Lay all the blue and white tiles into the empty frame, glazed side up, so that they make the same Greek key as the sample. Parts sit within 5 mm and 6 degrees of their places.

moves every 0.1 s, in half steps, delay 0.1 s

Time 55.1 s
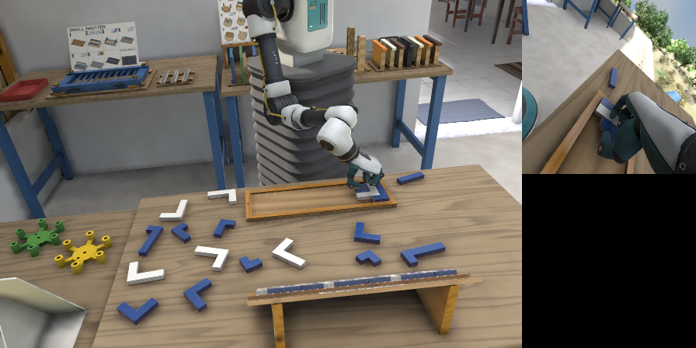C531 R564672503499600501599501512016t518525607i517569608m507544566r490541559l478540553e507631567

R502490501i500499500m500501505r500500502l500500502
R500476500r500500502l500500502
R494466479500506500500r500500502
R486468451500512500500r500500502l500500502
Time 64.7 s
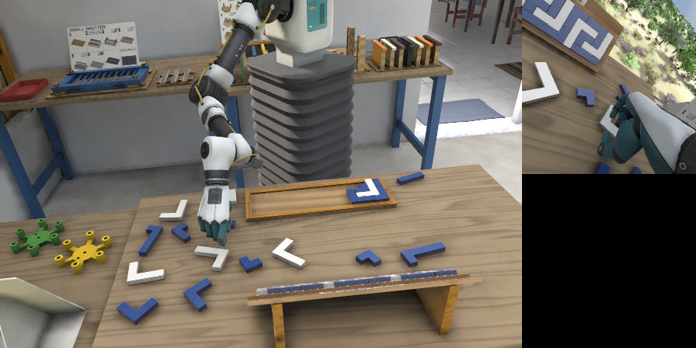C531 R462666446501600500485500401016t518525606i517569608m507544574r490540566l478539559e452609550

R487516494500512500500
hold
hold
hold
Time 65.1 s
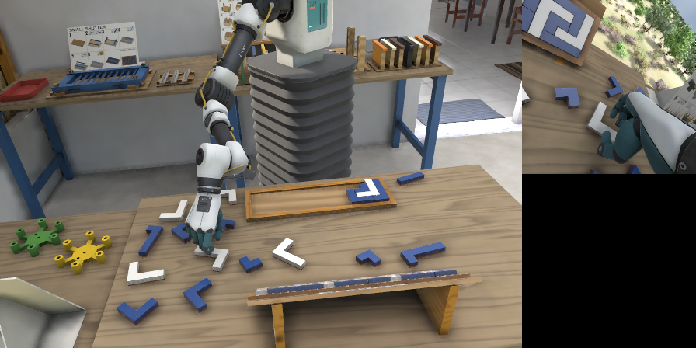C531 R457669444501600500473500404016t518525606i517569608m507544574r490540566l478539559e456610548

R502510501
R502520501
R502524501
R500526500
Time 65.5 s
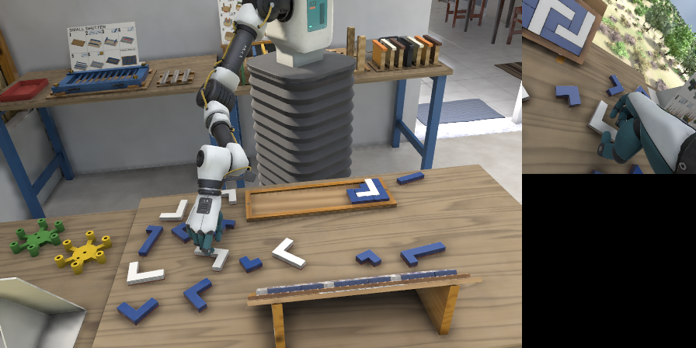C531 R456670444500600500473500404016t518525606i517569608m507544574r490540566l478539559e457610548

R500520500
R503514503
R503508503
hold
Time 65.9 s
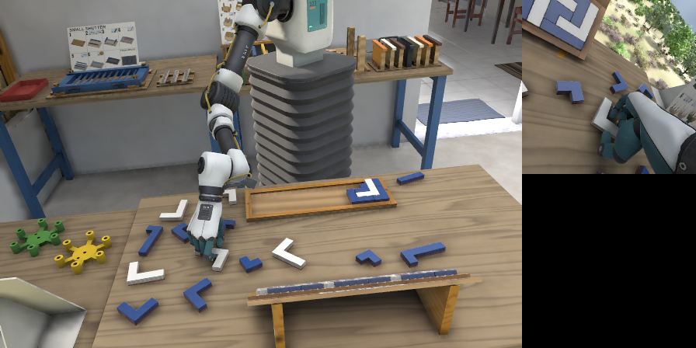C531 R456675444501600500473500404016t518525606i517569608m507544574r490540566l478539559e460612547

hold
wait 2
Rt500505500i501495500
hold
Ri501495500
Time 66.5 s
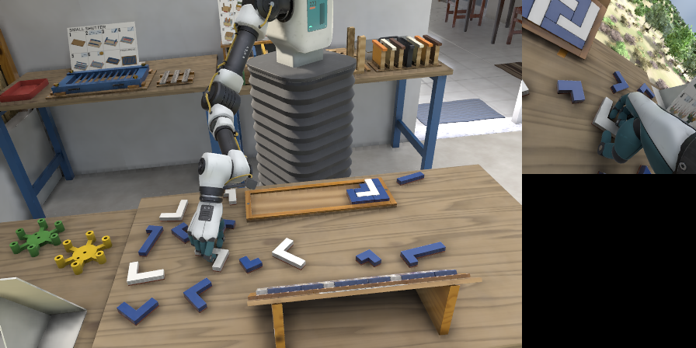C531 R457676444500600500473500404014t518526606i517567608m507544574r490540566l478539559e460612547

Rt499499500i500495500
Rt500497500i499500500
Rt500502499i500497498m500500499r500500499l501500499
Rt501508497i502493496m500500497r500500497l501500497
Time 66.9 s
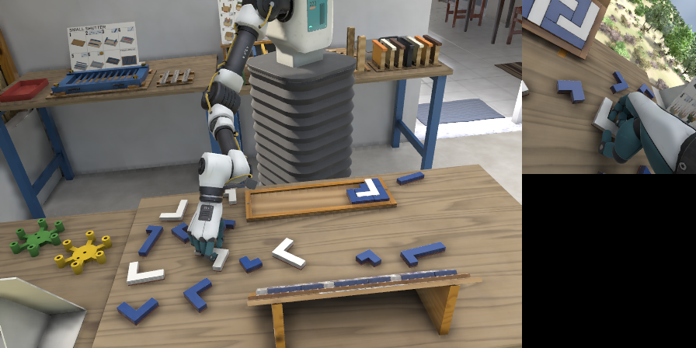C531 R457675444500600500473500404011t517528606i518563608m507544574r490540566l478539559e460612547

Rt501512496i502489495
R502490501m500500497r500500497l501500497
R502470501t501511496i502488495m500500497r500500497
R512456508499492502500t501512495i502488494m500500497l501501498
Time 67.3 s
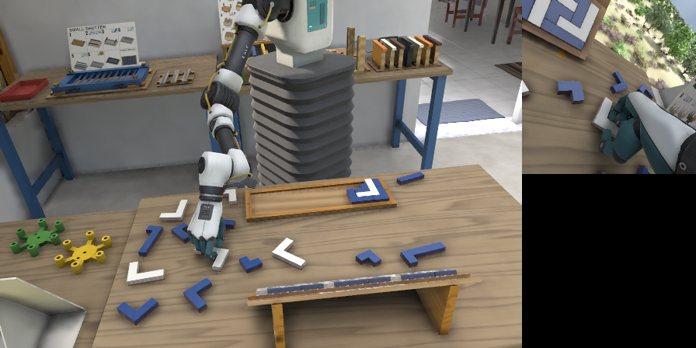C531 R457675444500600500473500404008t518530606i518562608m507544571r490540563l479539556e460612547

R534456521499480502500t501512494m500500497r500500497l500500498
R564466542500462500500m500500497l500500498
R592480558503446500500m500500497r500501497l500500498
R609490567503436500500
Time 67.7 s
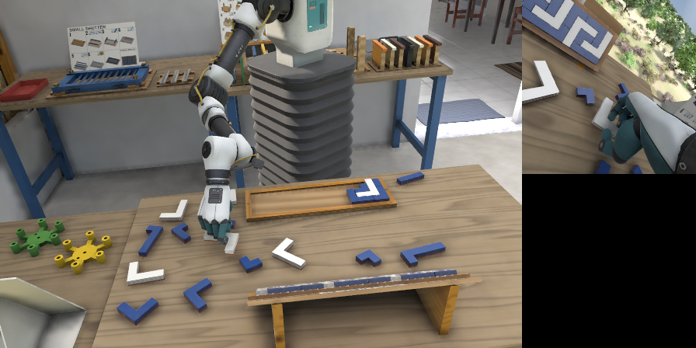C531 R466666450500600499493499400008t518530607i518562608m507544567r490540559l479539553e450609552

R615494569500432500500t500512494m500500497r500501498l500501499
R615496569501430498500
R615498569501432498500
R615500569501430498500m500501499r499501499l500501499
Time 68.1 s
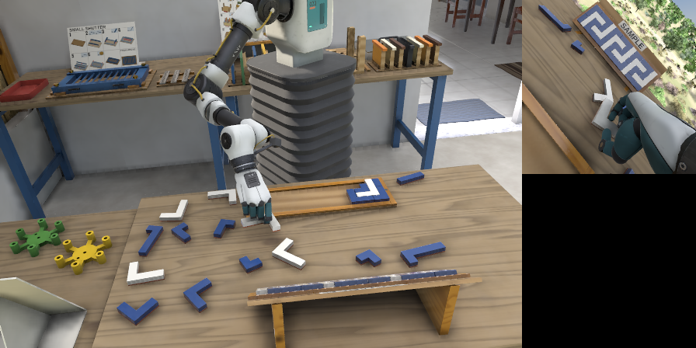C531 R487664462499600500536500407008t518530607i518562608m507544564r490541557l479540552e446609558

R613502571501430498500
R615500569501432498500
R616502568501432498500r500501499l500501500
R616504568501430498500
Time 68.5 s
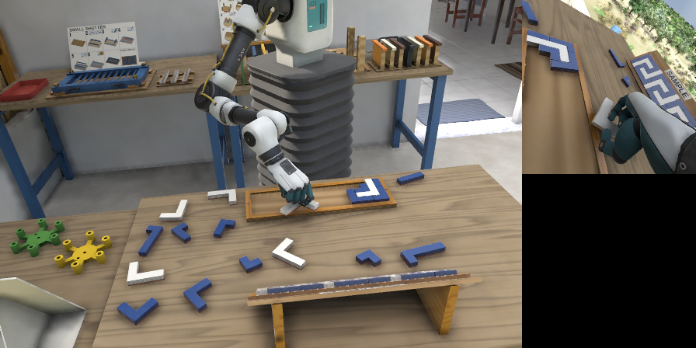C531 R514664479499600500581501441008t518530607i518562608m507545563r490542557l478541551e453616561

R616504568501430498500
R610506565501434498500
R598508558500442500500
R574510545500456500500
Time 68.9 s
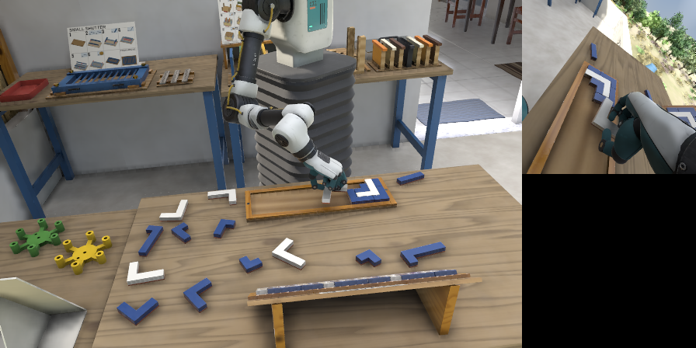C531 R537665493499600500599501486008t518530607i518562608m507545563r490543556l478542551e473627562

R552514531501470498500
R527514518501484498500
R510508506
hold
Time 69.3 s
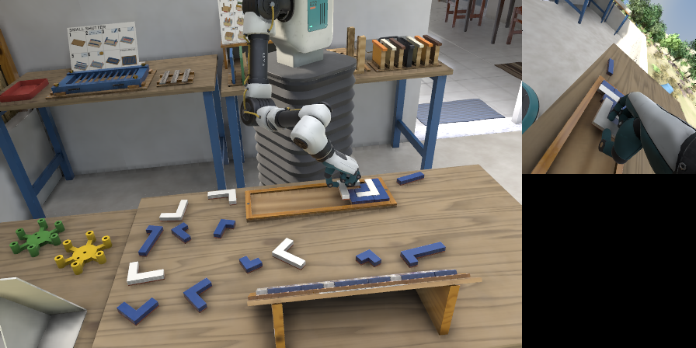C531 R547668498500600500600500506008t518530607i518562608m507545563r490543556l478542551e487630564

R502500501
hold
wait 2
R502500501506496502500
R502502501510492503500
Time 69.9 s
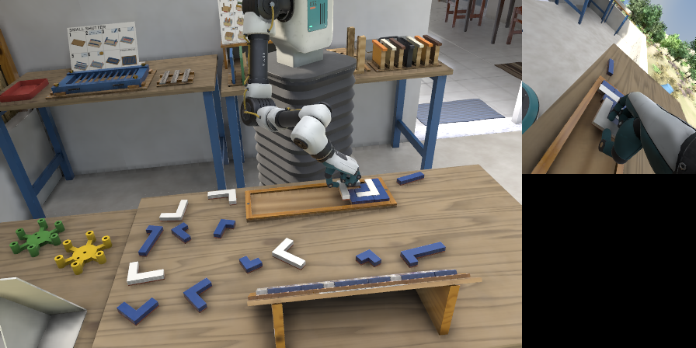C531 R547668498500600500600500506008t518530607i518562608m507545563r490543556l478542551e488630564

R502502501509494502500
R502502501
R502506501
R502510501
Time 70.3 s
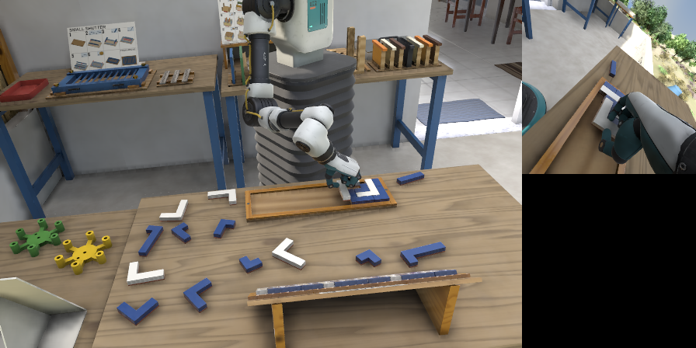C531 R547668499498600506600501510008t518530607i518562608m507545563r490543556l478542551e489629561

R502512501
R502512501
R502512501
R502510501
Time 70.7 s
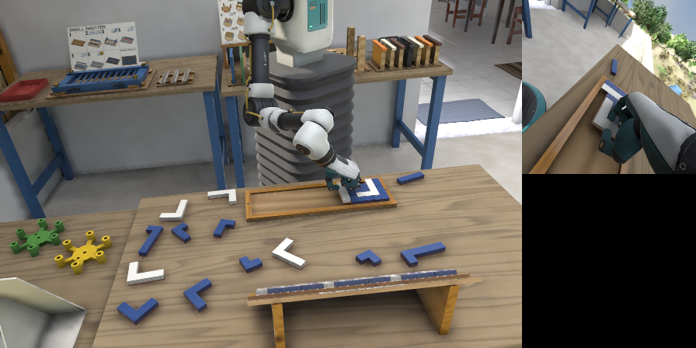C531 R547671499498600506600501510008t518530607i518562608m507545563r490543556l478542551e490629561

R503508500
R506504500
hold
Rt499512493
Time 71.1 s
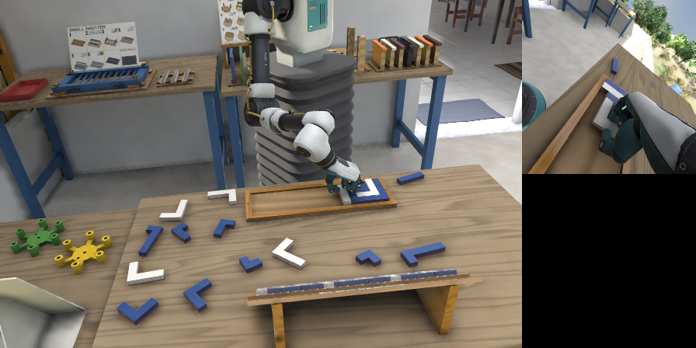C531 R547672498498600506600501510008t518530607i518562608m507545563r490543556l478542551e491630561

hold
hold
Rt500506497i502493497
Rt501500500i500499500
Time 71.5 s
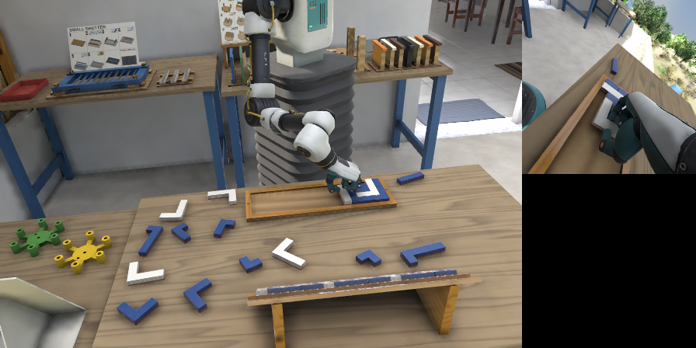C531 R547672498498600506600501510008t518530607i518562608m507545563r490543556l478542551e491630561

Rt500497500i499502500
Rt500495501i499504500
Rt499495500i499507500m500499503r500499502l500499501
Rm500499507r500497503l501498505
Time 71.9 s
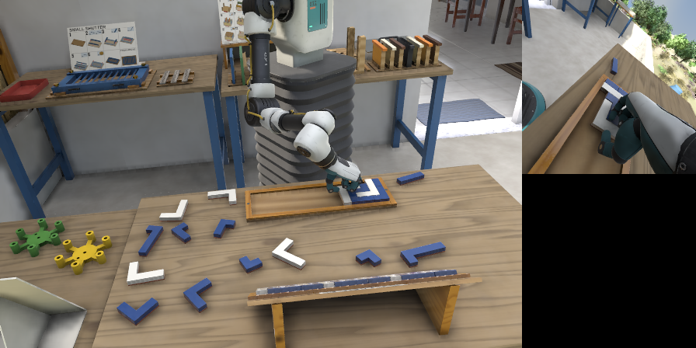C531 R547672498498600506600501510013t518526608i517565608m507545563r490543556l478542551e491630561

Rt500500499i500504499m500498507r500498506l500499503
Rt500501499i500502499m500500506r500499504l501498503
R502494501m500500505l501498503
R502480501i500499500r500500502
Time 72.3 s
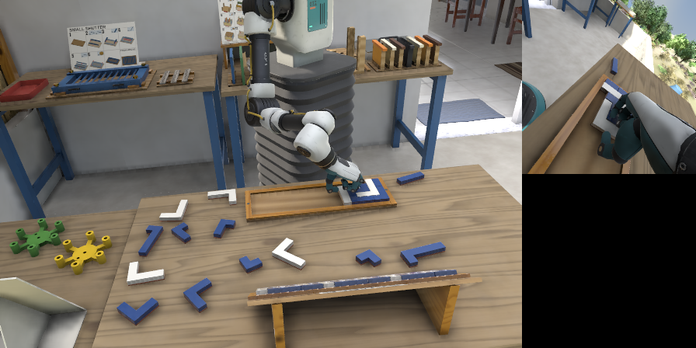C531 R547672498498600506600501510016t517525607i517570607m507543571r490540562l478539555e491630561

R494470498500506500500r500500502
R481470494500520500500r500500502l500500502
R465480491499538502500r500500502
R451490487499556502500r500500502
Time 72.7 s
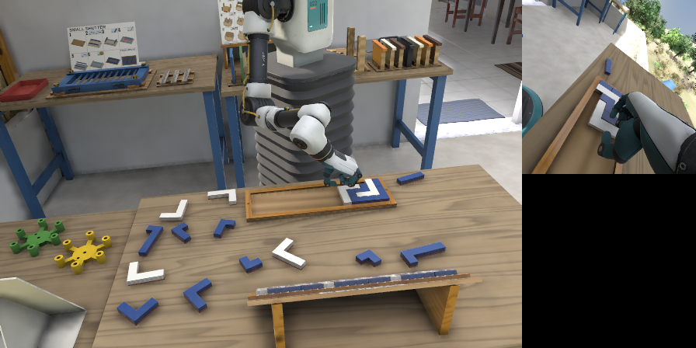C531 R545666497499600506600501499015t517526606i517568607m507543574r490540564l479538558e487629561

R442496485498566499500l500501501
R439498482498568499500
R440498481497568500500
R440498481499570502500
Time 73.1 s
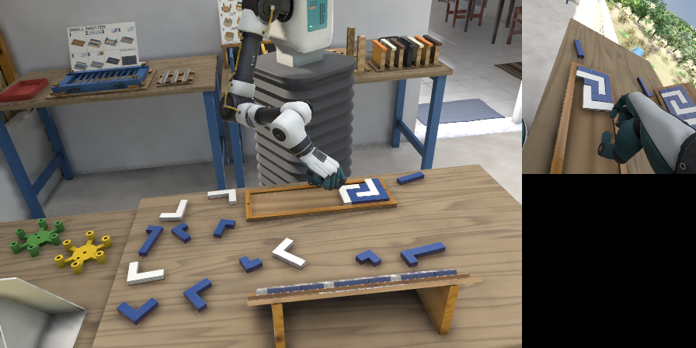C531 R534665494501600505591501459015t517526606i517568607m507543574r490540566l478539559e470628567

R441500483499570502500
R442500482499568502500
R442502482499570502500
R440502481499570502500
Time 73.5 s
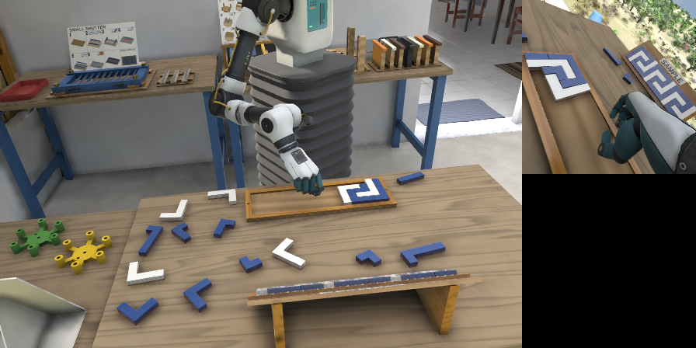C531 R519664489503600503553501415015t517526606i517568607m507543574r490540566l478539560e461626574

R439502482499570502500
R439502482500570503500
R442504482500570503500
R442504482500570503500
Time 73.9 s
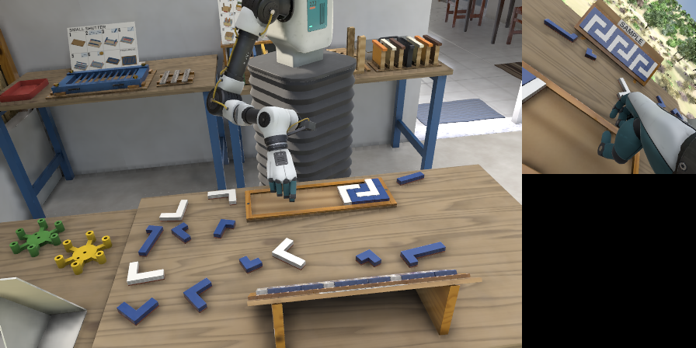C531 R507664485504600501511501401015t517526606i517568607m507543574r490540566l478539560e459625577

R442504482500570503500
R439504482500570503500
R440504481500570503500
R440506481502570504500
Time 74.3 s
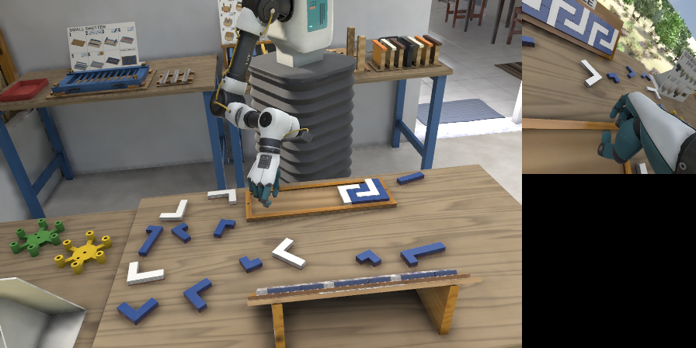C531 R494664481503600499460500408015t517526606i517568607m507543574r490540566l478539560e462626574

R440506481503570503500
R440506481502570501500
R442504482502570501500
R442504482502570501500
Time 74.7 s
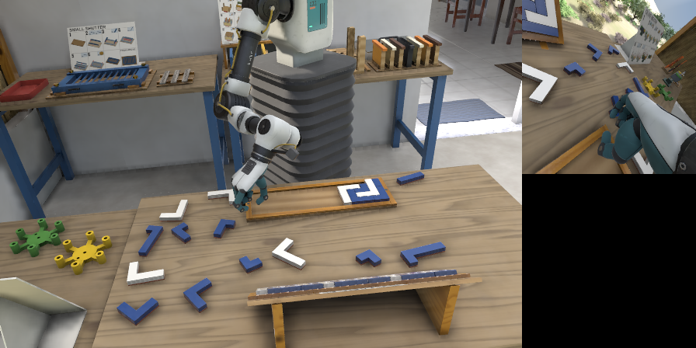C531 R481665477502600499420500440015t517526606i517568607m507543574r490540566l478539560e466625566

R440504481500570503500
R442506482502568501500
R445508484502564501500
R449506486502558501500
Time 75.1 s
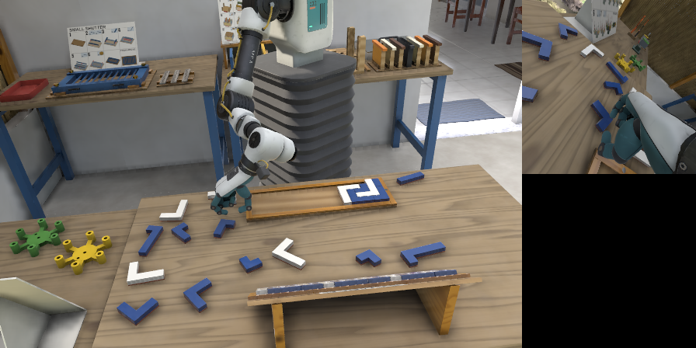C531 R466666472501600499400501494015t517526606i517568607m507543574r490540566l478539560e470621554

R462508489502546501500
R475510492502528501500
R487510497500516500500
hold
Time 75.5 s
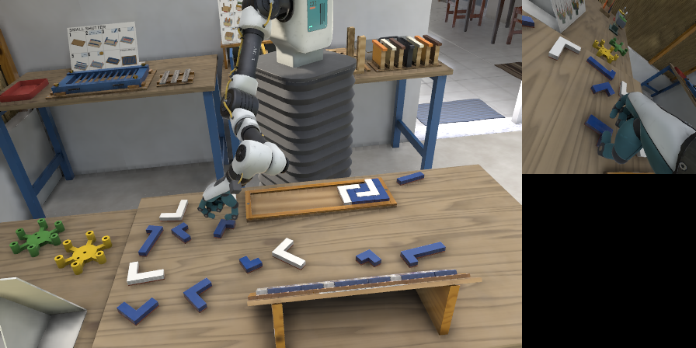C531 R458668470500600500403500524015t517526606i517568607m507543574r490540566l478539560e474617545

hold
hold
R502512501
R502522501
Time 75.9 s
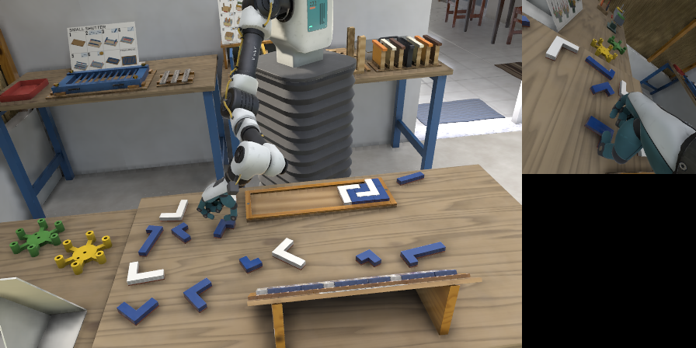C531 R458668470500600500403500525015t517526606i517568607m507543574r490540566l478539560e474616544

R502526501
R502526501
R502524501
R502516501
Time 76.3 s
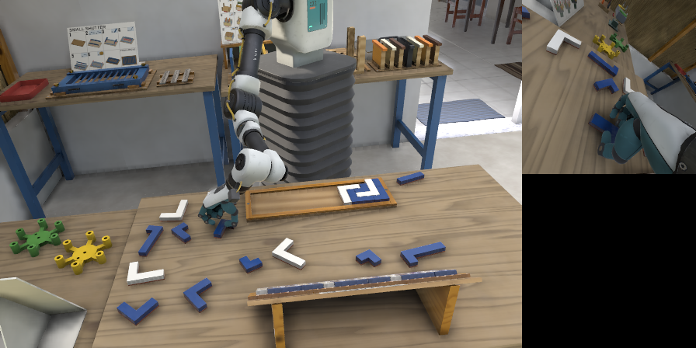C531 R458674470500600500403500525015t517526606i517568607m507543574r490540566l478539560e476617544

R502506501499500502500
R502502501
hold
hold
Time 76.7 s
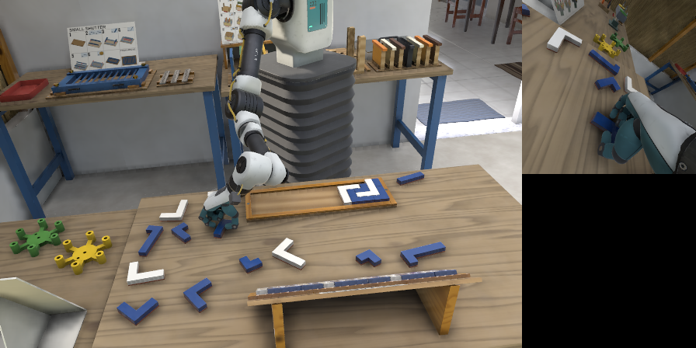C531 R458675470500600500403500525015t517526606i517568607m507543574r490540566l478539560e478617544

Rt500505500i500495500
hold
Ri500495500
Ri500495500
Rt500498499i500499499
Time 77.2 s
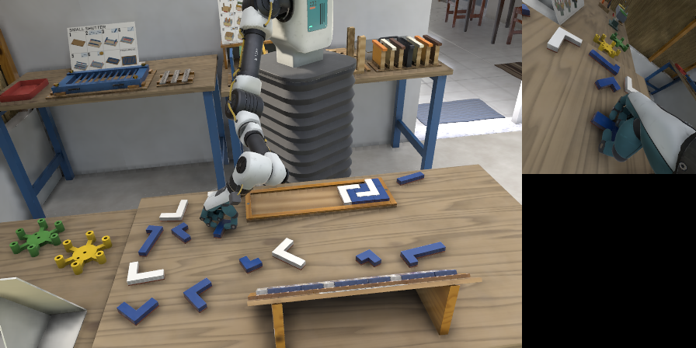C531 R458675470500600500403500525009t517530606i518564608m507543574r490540566l478539560e478617544

Rt500503498i501495497m500500498r500501498l501500498
Rt501508496i502492495m500500497r500500497
Rt501510496i502491496m500500497r500500497l501500497
R502498501t501511496i502489496m500500497r500500497
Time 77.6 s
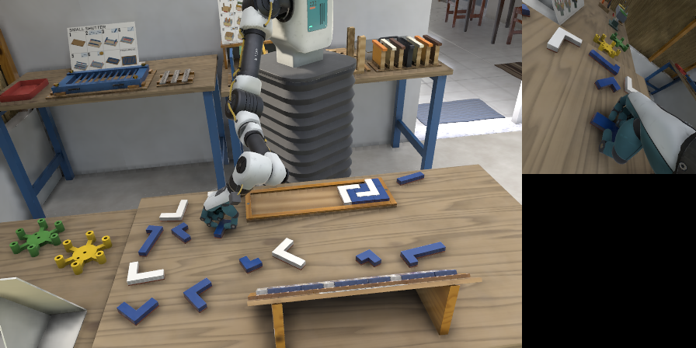C531 R458675470500600500403500525008t517529606i518562607m507543573r490540565l479539559e478617544

R500480503m500500497r500500497l501500498
R502462501500498500500t501512495i502488495m500500497r500500497l501500498
R513458503500486500500m500500497r500500497l500500498
R526464509500470500500
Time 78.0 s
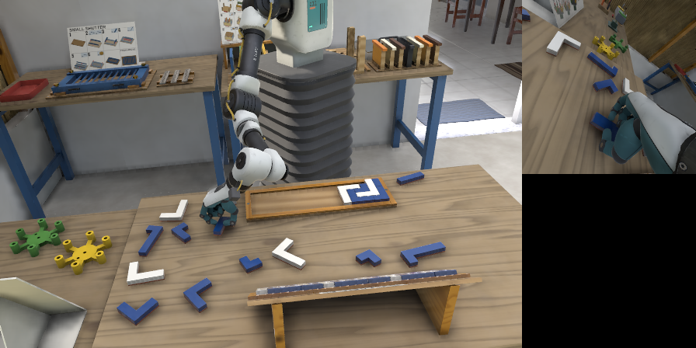C531 R458671470500600500403500525007t518530607i519562608m507543568r490540561l479539555e476617544

R541476514500452500500t501512494i501488493m500500497r500501497l500500498
R552488516500438500500
R558496515500434500500
R558496515500434500500m500501498r499501499l500501499
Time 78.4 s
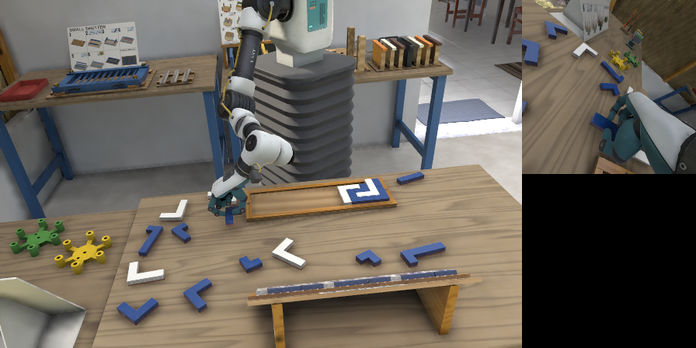C531 R466666472500600500400500491007t518530607i519562608m507543565r490541557l479539553e471621553

R559496517500432500500
R559498517500432500500
R559498517500432500500m500501500r500502499l500501499
R558498515500432500500
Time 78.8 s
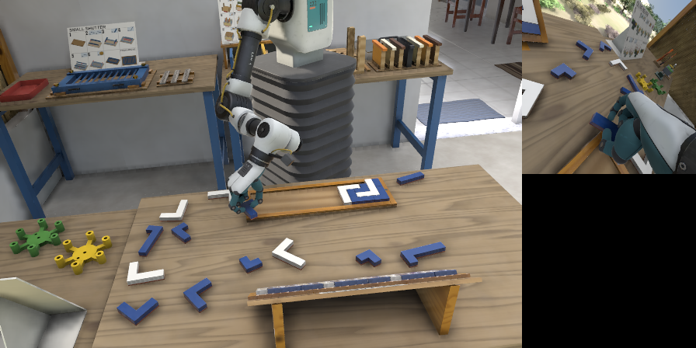C531 R479665475499600500417499444008t518530607i519562608m507544563r490541557l478540552e467625563

R557498517501432498500
R557498517501432498500
R559500517500432500500
R559500517500432500500
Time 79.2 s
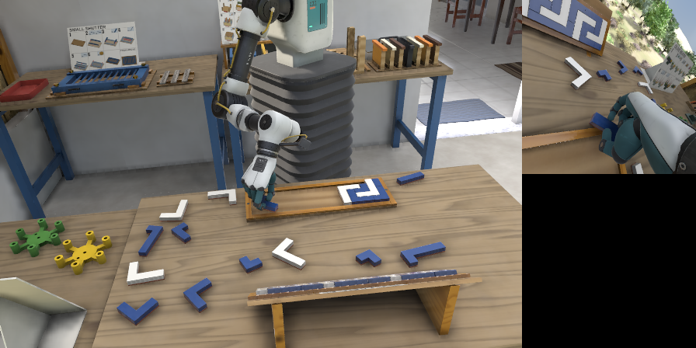C531 R491664478500600500455500411008t518530607i519562608m507545563r490543556l478541551e463626571

R559500517500432500500
R558500515501432498500
R558502515501432498500
R558502515501432498500
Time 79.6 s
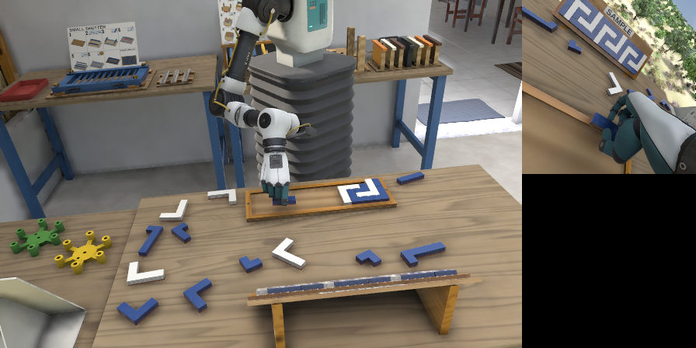C531 R503664482499600500504500400008t518530607i519562608m507545563r490543556l478541551e461626574

R558502515501432498500
R558502515500432500500
R558504515500432500500
R558504515501432498500
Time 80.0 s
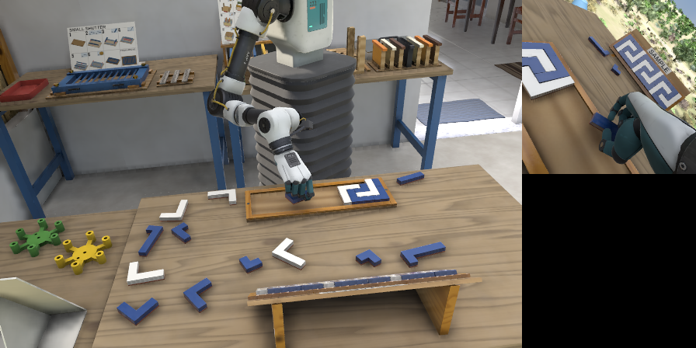C531 R516664485499600500553500415008t518530607i519562608m507545563r490543556l478541551e460625572

R559504514501432498500
R559504514501430498500
R558504515501430498500
R557506517500434500500
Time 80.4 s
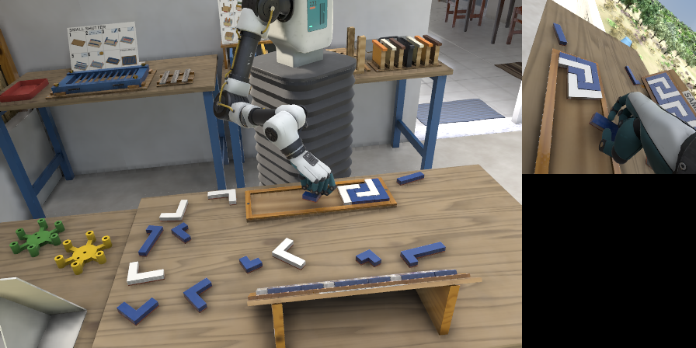C531 R528665488499600500588500452008t518530607i519562608m507545563r490543556l478541551e467626566

R551506514500440500500
R545506512500448500500
R532510509500462500500
R520512507502476501500
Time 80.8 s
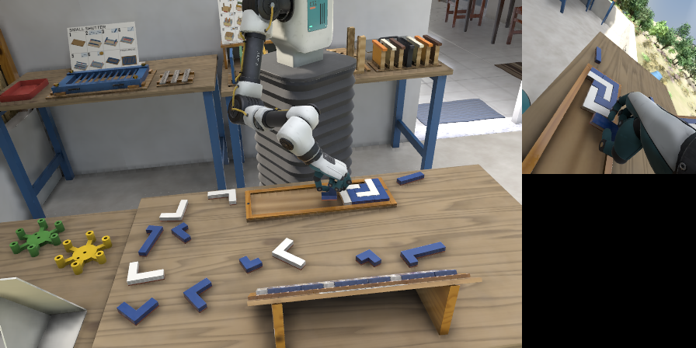C531 R539666491500600499600500495008t518530607i519562608m507545563r490543556l478541551e479627559

R509508502
R504502501500498500500
hold
Rt502512494
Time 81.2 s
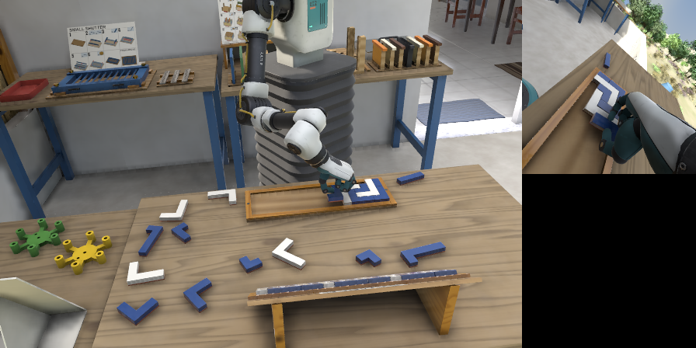C531 R542668491499600500600501506008t518530607i519562608m507545563r490543556l478541551e484627558

hold
hold
R500502503503500500500
R500502503504502501500
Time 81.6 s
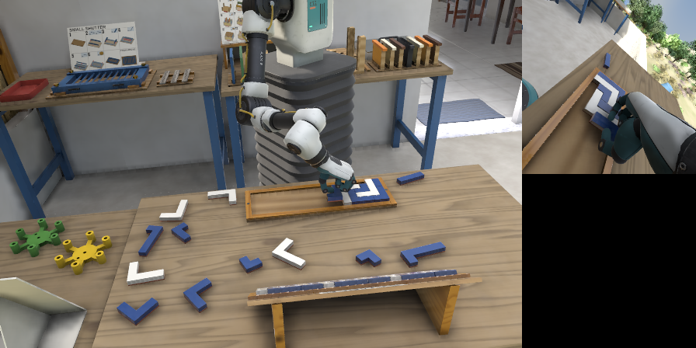C531 R542668492500600500600500506008t519530607i519562608m507545563r490543556l478541551e484627558

R502504501506504502500
R502508501
R502512501
R502512501
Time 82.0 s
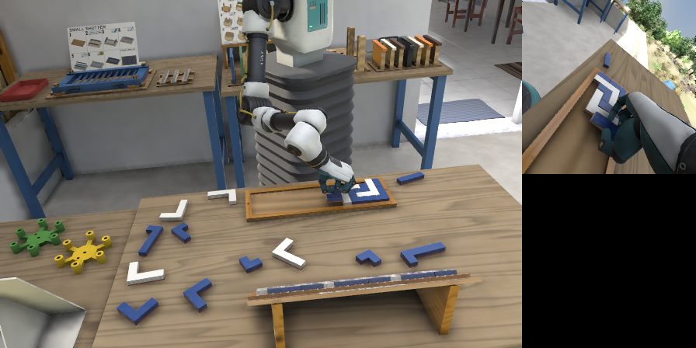C531 R542668492499600503600501505008t519530607i519562608m507545563r490543556l478541551e485627557

R502512501
R502512501
R502510501
R503506500
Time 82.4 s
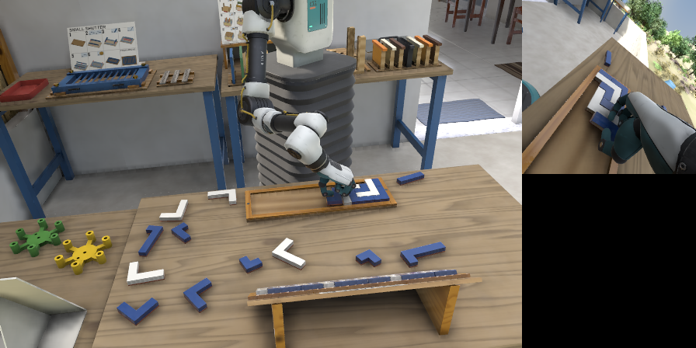C531 R542671492499600504600501504008t519530607i519562608m507545563r490543556l478541551e485627558

R504502498
hold
hold
hold
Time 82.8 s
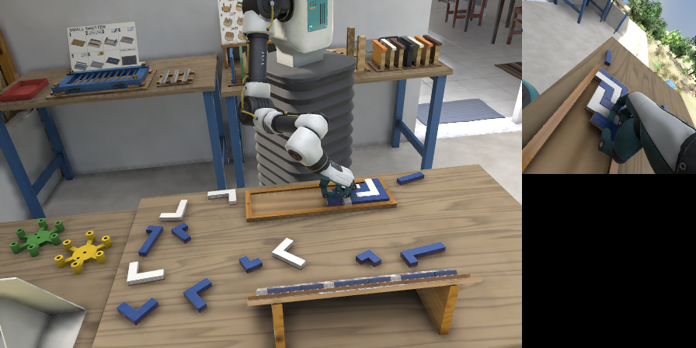C531 R542672491499600503600501505008t519530607i519562608m507545563r490543556l478541551e486627557

R502502501t500506497i500494497
Rt499500500i500499500
Rt500498500i500502500
Rt500495501i500505500
Rt500495501i500507500m500499503r500499502l500499501
